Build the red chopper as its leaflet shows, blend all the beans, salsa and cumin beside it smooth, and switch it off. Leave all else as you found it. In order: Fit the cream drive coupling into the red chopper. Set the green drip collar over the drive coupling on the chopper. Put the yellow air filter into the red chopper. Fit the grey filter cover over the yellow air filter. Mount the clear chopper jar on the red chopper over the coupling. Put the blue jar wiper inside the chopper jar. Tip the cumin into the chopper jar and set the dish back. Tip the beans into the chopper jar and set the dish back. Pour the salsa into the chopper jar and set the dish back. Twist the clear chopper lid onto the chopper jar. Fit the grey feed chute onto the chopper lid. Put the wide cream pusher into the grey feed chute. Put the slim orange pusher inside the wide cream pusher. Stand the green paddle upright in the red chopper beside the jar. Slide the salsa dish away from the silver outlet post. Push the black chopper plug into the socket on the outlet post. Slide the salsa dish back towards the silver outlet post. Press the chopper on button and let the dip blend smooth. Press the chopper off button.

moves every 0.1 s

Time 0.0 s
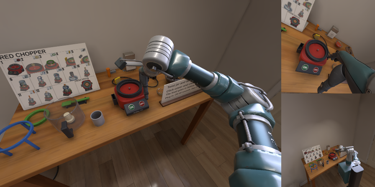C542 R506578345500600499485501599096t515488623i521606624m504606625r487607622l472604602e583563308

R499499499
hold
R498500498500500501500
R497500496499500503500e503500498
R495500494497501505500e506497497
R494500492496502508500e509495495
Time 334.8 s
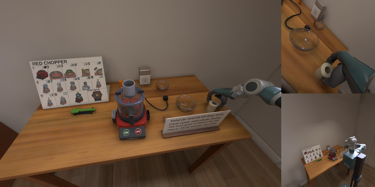C542 R615624359500600501465500594046t515515624i524575625m506577625r490540564l479539557e626562257

Rt502530493i499484496m499484495r500500497l501501498
Rl501500498
Rr500500497l500500498
Rr500500497l500500498
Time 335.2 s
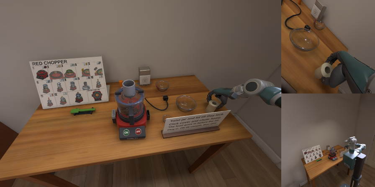C542 R615624359500600501465500594045t515515624i524575625m505576625r490540560l479540554e626562257

R499497499
R499493499r500501497l500501498
R499485499
R498474498
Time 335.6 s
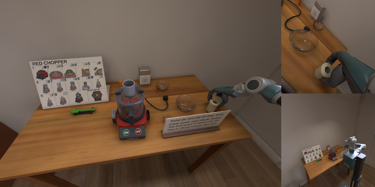C542 R615621359500600500465500594045t515515624i524575625m505576625r491541557l479541552e626561257

R495464498t503530493r499501499l500501499
R489454497500499500500
R482448496499498500500
R477444496499497500500r500501499
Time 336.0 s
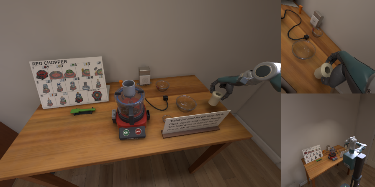C542 R610602359500600500463500593045t516515624i524575625m505576625r490542557l478541552e626560256

R474442496500496500500
R473442495500496500500
R473442495500496500500
R473442495500496500500
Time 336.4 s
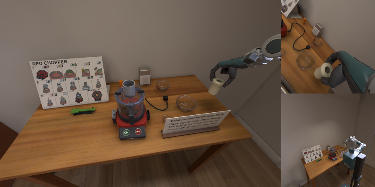C542 R600579358500600500458500591045t516515624i524575625m505576625r490542556l478541551e625558260

R472443495500496500500e492488520
R469448494500496500500e492486519
R465454494500496500500
R460464493500495500500
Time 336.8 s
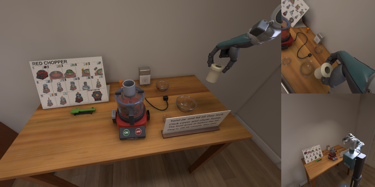C542 R589561356500600500454500589045t516515624i524575625m505576625r490542556l478541551e622553268

R454472493500494500500
R448481491500492500500
R443489490499491500500
R440495490500491500500
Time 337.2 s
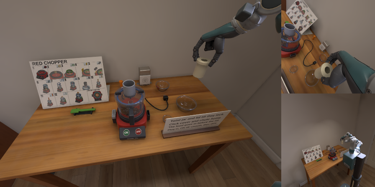C542 R566553353500600500444500583045t516515624i524575625m505576625r490542556l478541551e617549276

R438498491500491500500e487491519
R437499490500491500500
R437499490500491501500
R437500490500491501500
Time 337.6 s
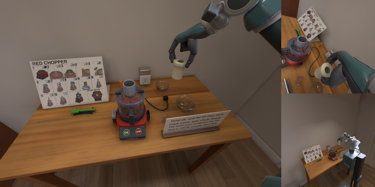C542 R536551351500600500433500574045t516515624i524575625m505576625r490542556l478541551e606544287

R437499490500491500500
R437499490500491500500e474490526
R437499490500491500500e471487525
R437499490500491501500
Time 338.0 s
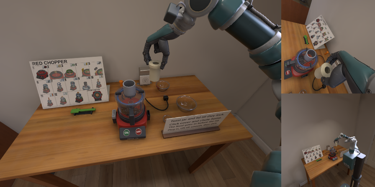C542 R511551348501600500424501566045t516515624i524575625m505576625r490542556l478541551e595539298

R439499490500491501500
R444499491500492500500
R454499492500494500500
R468499494501496500500
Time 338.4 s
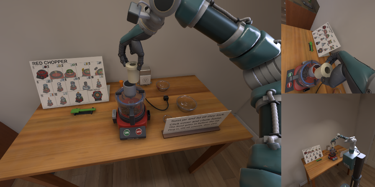C542 R491550345501600500418501557045t516515624i524575625m505576625r490542556l478541551e581536307

R481499495501497501500
R491499497
hold
hold
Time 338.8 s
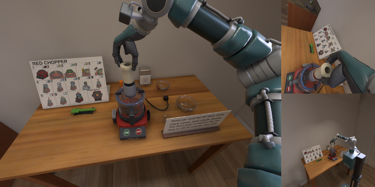C542 R487550345500600500417500556045t516515624i524575625m505576625r490542556l478541551e578536309

hold
hold
hold
hold
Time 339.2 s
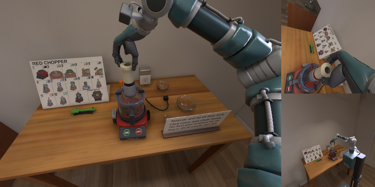C542 R487550345500600500417500556045t516515624i524575625m505576625r490542556l478541551e578536309

hold
hold
hold
hold
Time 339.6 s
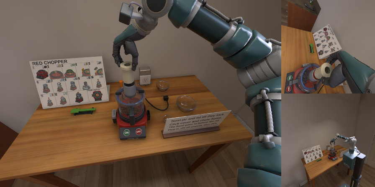C542 R487550345500600500417500556045t516515624i524575625m505576625r490542556l478541551e578536309

hold
Rt501530493i497484497m501485496
hold
hold
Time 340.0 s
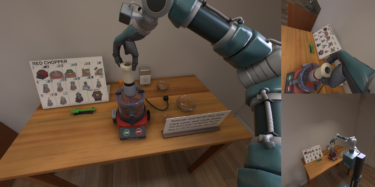C542 R487550345500600500417500556045t515515624i523575625m507576625r490542556l478541551e578536309

hold
hold
hold
hold
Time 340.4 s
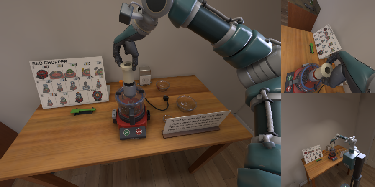C542 R487550345500600500417500556045t515515624i523575625m507576625r490542556l478541551e578536309

hold
hold
hold
hold
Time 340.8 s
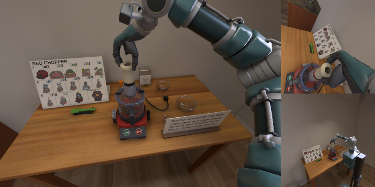C542 R487550345500600500417500556045t515515624i523575625m507576625r490542556l478541551e578536309

hold
hold
hold
hold
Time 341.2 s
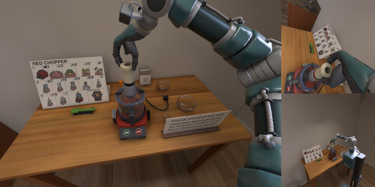C542 R487550345500600500417500556045t515515624i523575625m507576625r490542556l478541551e578536309

hold
hold
hold
hold
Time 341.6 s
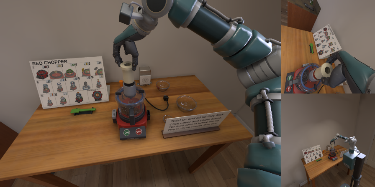C542 R487550345500600500417500556045t515515624i523575625m507576625r490542556l478541551e578536309

hold
hold
hold
hold
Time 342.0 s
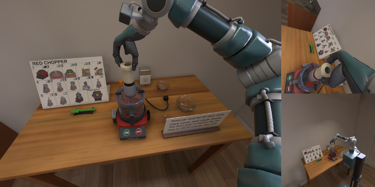C542 R487550345500600500417500556045t515515624i523575625m507576625r490542556l478541551e578536309

hold
hold
hold
hold
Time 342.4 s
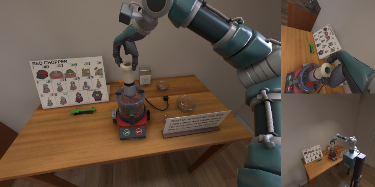C542 R487550345500600500417500556045t515515624i523575625m507576625r490542556l478541551e578536309

hold
hold
hold
R500503499500500499500
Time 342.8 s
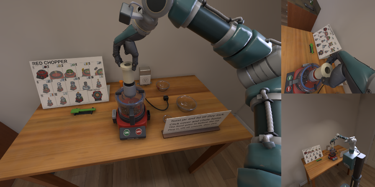C542 R487550345500600500417500556045t515515624i523575625m507576625r490542556l478541551e578536309

R500506499
R500508499e503502499
R499508499e503502499
R499507499e503502499
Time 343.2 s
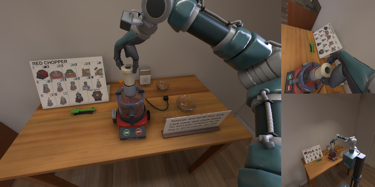C542 R488554345501600500417500556045t515515624i523575625m507576625r490542556l478541551e579536309

R499507499
R499504499
hold
hold
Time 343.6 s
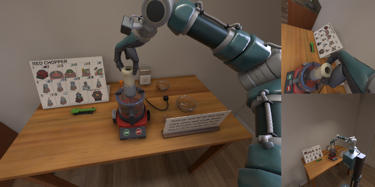C542 R488555345500600500417500556045t515515624i523575625m507576625r490542556l478541551e579537309

hold
hold
R499503498
R499508498t503530493i500485497
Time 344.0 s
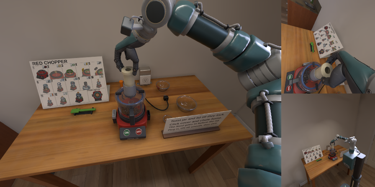C542 R488556345500600500417500556045t515515624i523575625m507576625r490542556l478541551e580537309

R499516498
R499522499
R499525499
R499525499
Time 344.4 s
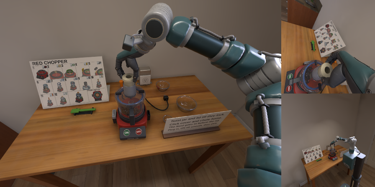C542 R488565345501600500417500556045t516515624i524574625m507576625r490542556l478541551e581541309

R499519498
R499513498
R499506498
hold
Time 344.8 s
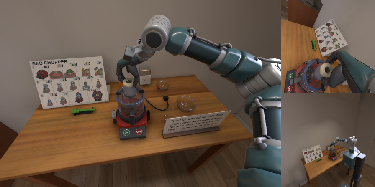C542 R487570345500600500417500556045t516515624i524574625m507576625r490542556l478541551e582544309

hold
Rt502525495i498488498m499488497
Rt501510499i499495499m500495499
Rt500499500i500501500m500501500
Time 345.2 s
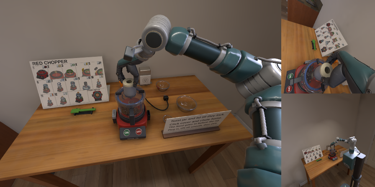C542 R488570345500600500417500556046t516514624i524575626m507576626r490542556l478541551e582544309

Rt500499500
Rt500499500i500502500m500502500
Rt500498500i500502500m500502500
Rt500496500i500506500m500505500r500500501l500500501
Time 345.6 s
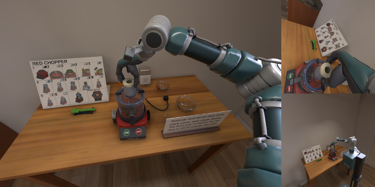C542 R488570345501600500417500556052t516511625i524578625m507579626r490542556l478541551e582545309

Rt499494500i500509500m500507500r500500503
Rt499496500i500507500r500499503l501498505
R499499499t499499500r500498507l500499504
hold
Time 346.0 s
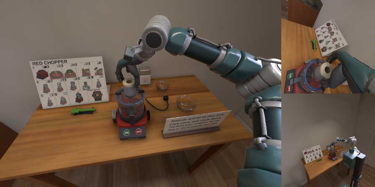C542 R488570345501600500417500556063t515507625i524585626m507585626r490541560l479540555e582545309

Rm499500500r500500504l500500502
Rr500500502
Rr500500502l500500502
Rl500500502
